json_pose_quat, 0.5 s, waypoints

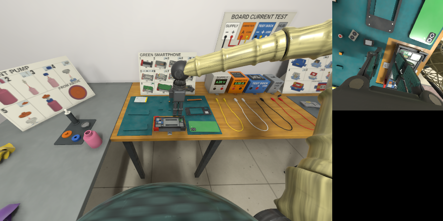R 604 -93 884, -1 0 -100, -100 4 1, 37. Head -3 43. Camera 133 -5 1320, 73 -4 -68, -5 -100 0
{"arm": {"position": [0.604, -0.093, 0.884], "rotation": [0.002, 0.694, -0.720, -0.004], "gripper": 0.037}, "head": [-0.052, 0.750]}

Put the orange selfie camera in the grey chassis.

{"arm": {"position": [0.717, -0.083, 0.882], "rotation": [0.000, 0.693, -0.721, -0.002], "gripper": 0.036}}
